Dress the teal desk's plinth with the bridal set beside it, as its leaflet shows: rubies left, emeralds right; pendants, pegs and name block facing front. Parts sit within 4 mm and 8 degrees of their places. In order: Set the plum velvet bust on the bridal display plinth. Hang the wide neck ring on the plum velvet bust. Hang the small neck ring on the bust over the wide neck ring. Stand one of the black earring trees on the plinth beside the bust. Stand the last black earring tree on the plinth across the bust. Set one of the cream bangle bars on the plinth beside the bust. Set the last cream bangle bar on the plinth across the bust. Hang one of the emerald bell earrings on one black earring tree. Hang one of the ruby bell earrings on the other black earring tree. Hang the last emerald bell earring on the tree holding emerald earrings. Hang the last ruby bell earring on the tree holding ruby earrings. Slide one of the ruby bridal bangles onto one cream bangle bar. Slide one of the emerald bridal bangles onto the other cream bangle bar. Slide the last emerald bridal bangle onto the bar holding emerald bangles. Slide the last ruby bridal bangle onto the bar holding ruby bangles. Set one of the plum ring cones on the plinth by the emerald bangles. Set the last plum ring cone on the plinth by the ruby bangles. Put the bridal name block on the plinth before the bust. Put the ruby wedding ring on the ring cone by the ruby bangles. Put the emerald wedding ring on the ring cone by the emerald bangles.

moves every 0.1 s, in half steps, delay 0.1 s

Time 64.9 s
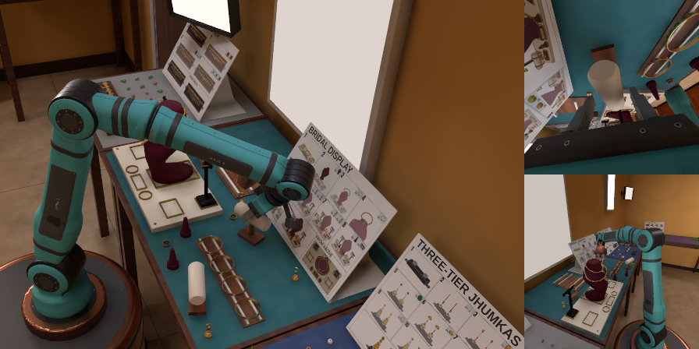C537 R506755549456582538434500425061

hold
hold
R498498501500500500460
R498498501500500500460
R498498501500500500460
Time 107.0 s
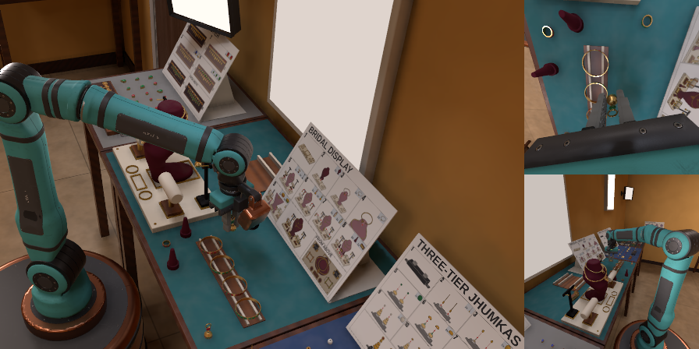C537 R488748532501600500566500575019

R395462559501426502500
R397464563501426502500
R402466568500424500500
R411466573500424500500
R426470581501426502500
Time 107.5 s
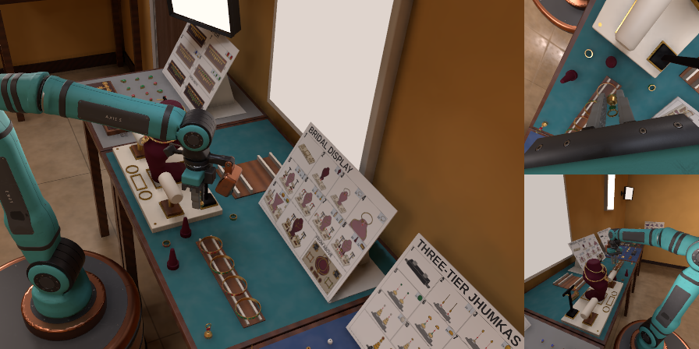C537 R466740546500600499513501599019

R445474586500426502500
R482484588502430502500
R514490584502436500500
R537498565502452500500
R543500545502468501500
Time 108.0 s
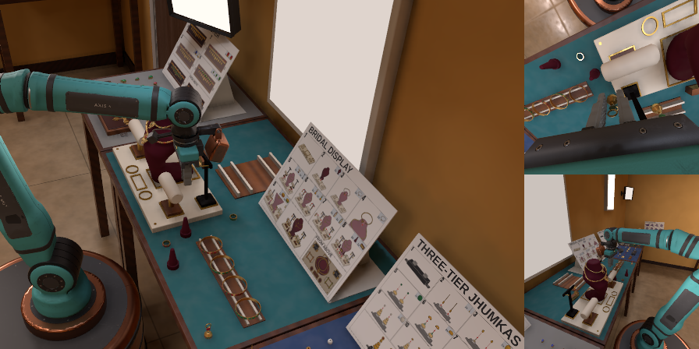C537 R463737564500600499463501593019

R530500523502484501500
hold
R502498501501498498500
hold
hold
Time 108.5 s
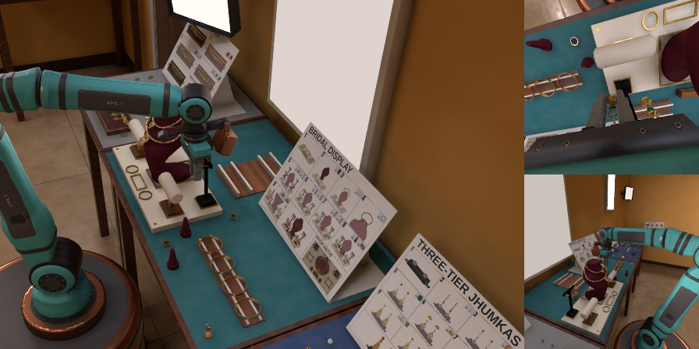C537 R467737567500600500456500590019

R509502504
R518504509
R526504511
R524502510
R517504506
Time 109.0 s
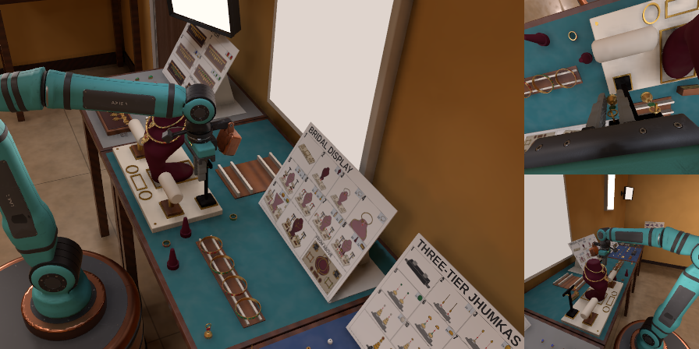C537 R471738568500600500456500590019

R511506505
R505506503
hold
hold
hold
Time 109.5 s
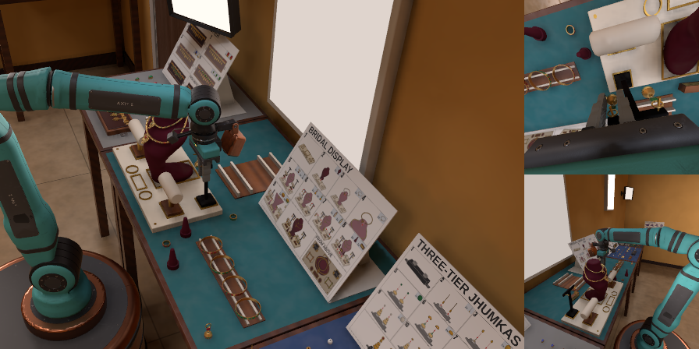C537 R473740569500600500456500590019

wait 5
R498498499500500500510
R498498499500500500508
hold
hold
hold
hold
R495482497
R489462495
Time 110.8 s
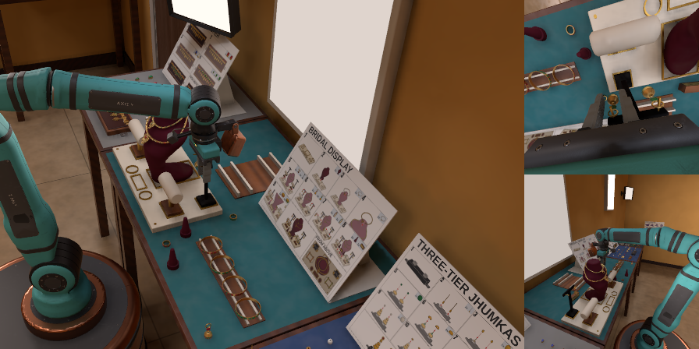C537 R473740569500600500456500590027

R482432491500498500500
R477416484500494500500
R482418460500482500500
R490438430500468500500
R501468396500454500500
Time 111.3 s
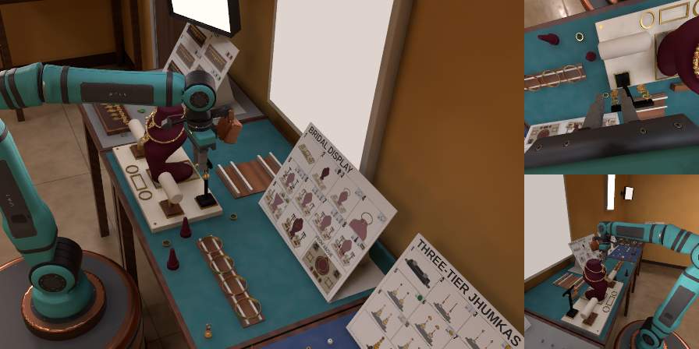C537 R469725564500600500450500587027

R508492371500448500509
R514514357498446499500
R517528354497446500500
R519536354497446500500
R520540355497446500500
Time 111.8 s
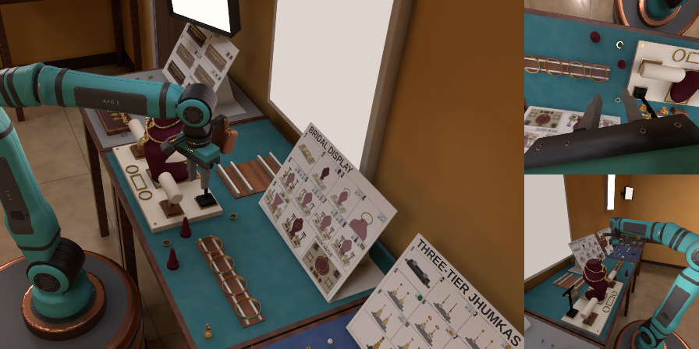C537 R472725536501600501421500561036

R519544357497446500500
R519548359497446499500
R519550360498446501500
R519552360498448501500
R520556361498448501500
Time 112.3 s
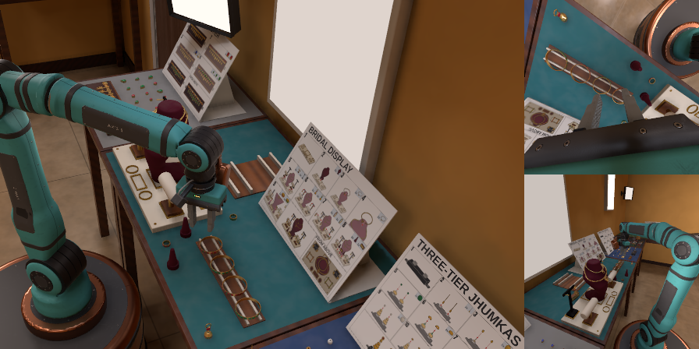C537 R476735505500600501403500524036

R521558363496448501500
R521562364496446501500
R520564367496448500500
R519566375498450500500
R517564389498454500500
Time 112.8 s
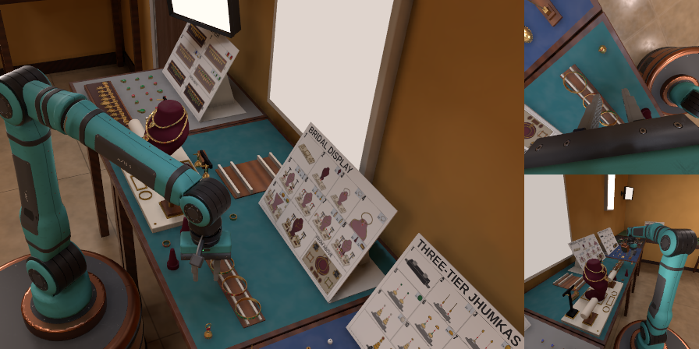C537 R481749475500600501401500484036

R514556419498460500500
R508544448498470499500
R501524477498482499500
R501510492
hold
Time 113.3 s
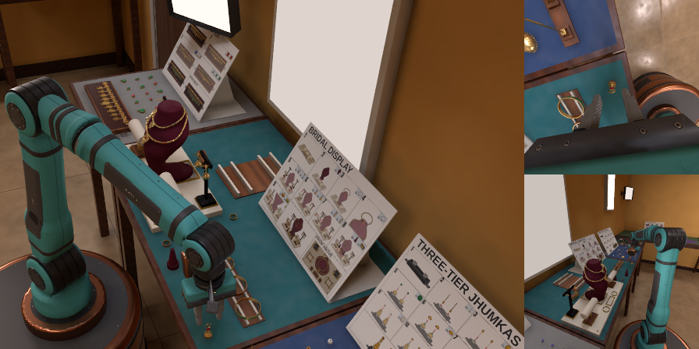C537 R484759460500600501408500461036

hold
hold
hold
R498496504
hold
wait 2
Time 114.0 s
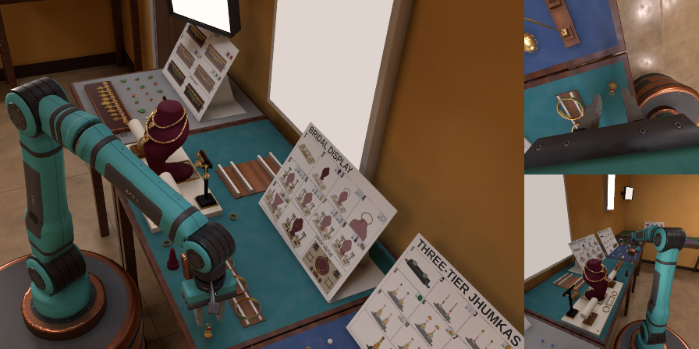C537 R484759460500600500408500461036

R497518501
R497538501
R499562502
R499568502
R499558502
R497540501
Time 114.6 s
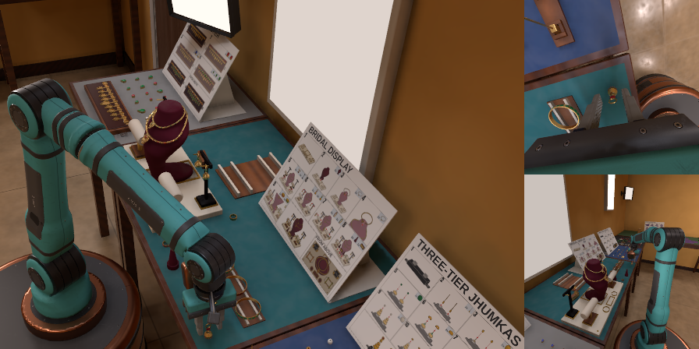C537 R484770460500600500408500461036

R497520501
hold
hold
hold
R499496502500498500464
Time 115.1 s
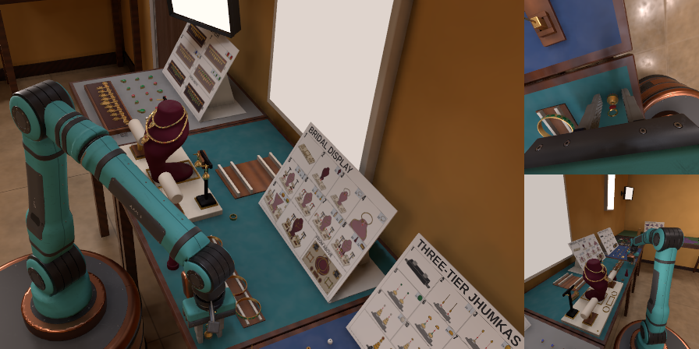C537 R484774460500600500408500461036

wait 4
R497498501
hold
hold
R497482501
R496466505
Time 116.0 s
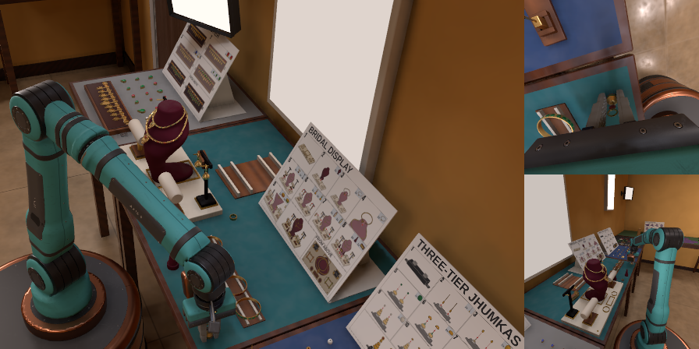C537 R484774460500600500408500460019

R489444519500502500500
R478434540500506500500
R462424571500514500500
R449422595500522500500
R440424612500526500500
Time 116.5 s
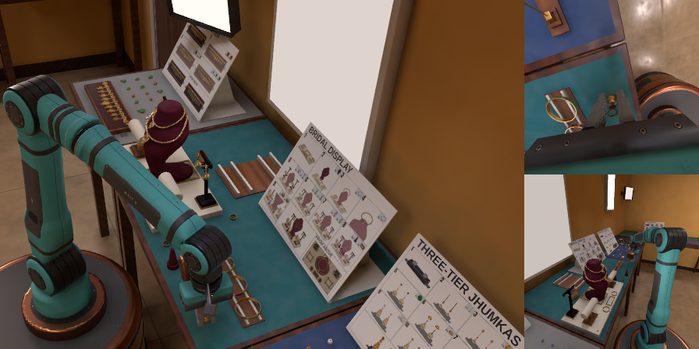C537 R480762468500600500407500465019

R436428620500528500500
R435432622502530501500
R434432625502530501500
R434434625502530500500
R435436627502530500500
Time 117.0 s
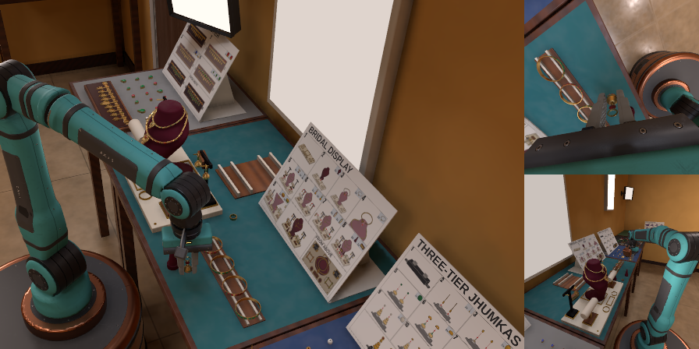C537 R466747494500600500401500486019

R436440629502530500500
R437442630502530500500
R437444630502530500500
R437446631502532500500
R439448632502532500500
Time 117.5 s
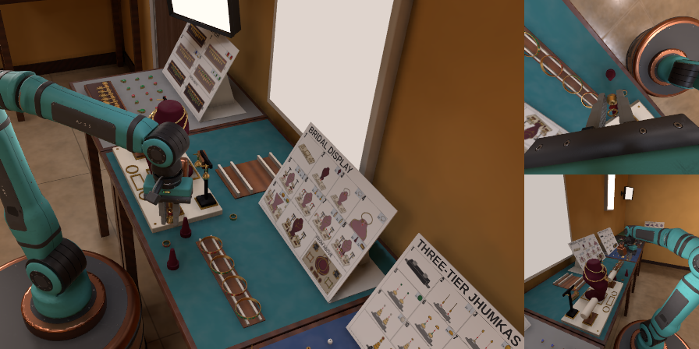C537 R452734523500600499400500509019

R439450632502532500500
R441454632502530500500
R443456631504530499500
R447460626504528499500
R450464621504528501500
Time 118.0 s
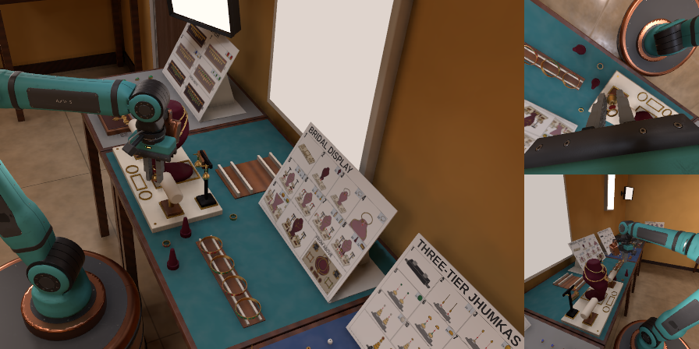C537 R440724552500600499405501532019

R453470615503526501500
R456474613503526501500
R459476612503526501500
R463478611503526501500
R464482612503524501500
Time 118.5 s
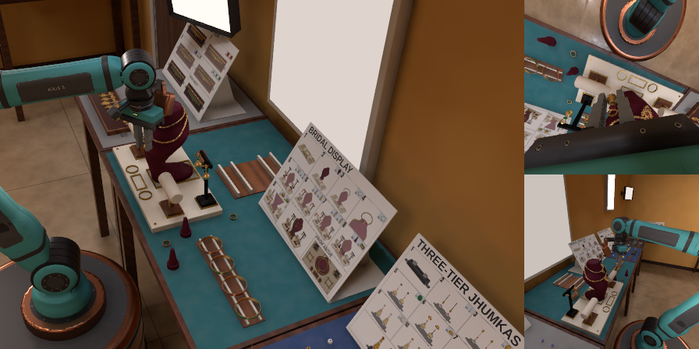C537 R430717577501600499414501551019

R466486615503524501500
R467490619503526501500
R466494623503526500500
R470502633503528500500
R472510643503530500500
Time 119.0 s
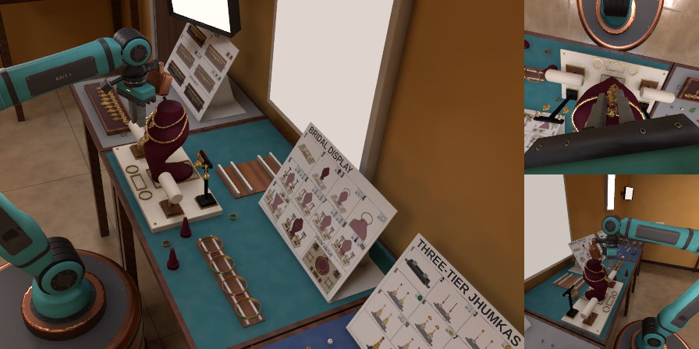C537 R422715602501600499425501567019

R479520651501532501500
R483532652501530501500
R495548648501530501500
R502562641502528501500
R515574625502526501500
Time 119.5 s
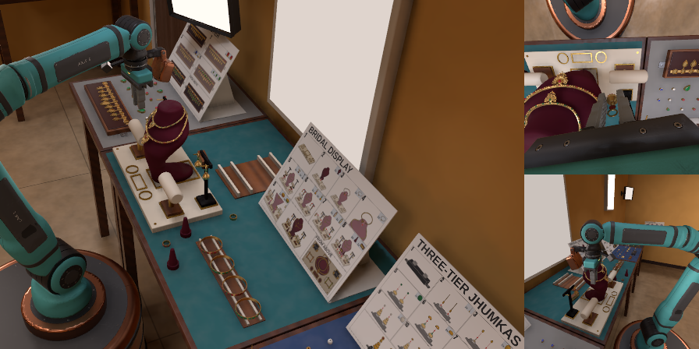C537 R419721634501600499443501582019

R523580609503522499500
R525570581503518499500
R521554556503512499500
R512530529
R505514512
